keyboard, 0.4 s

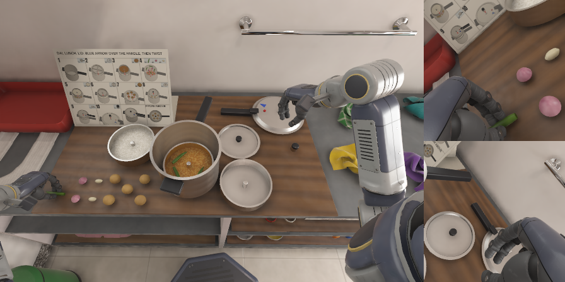R 218 439 389, 0 100 0, -40 0 92, 15, tips 15 31 125, 24 62 125, 6 62 126, -10 41 66, -21 39 60. L -530 665 261, 0 100 3, -5 3 -100, 5, tips 15 -36 125, 24 -56 126, 6 -57 126, -10 -41 63, -21 -40 57. Base. Head -8 54. Camera 694, 0 81 58, 100 0 0

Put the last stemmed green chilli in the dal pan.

R> x1 L> r5 x5 thumb 0 0 -1 ring 0 -1 -4 little 0 0 -3
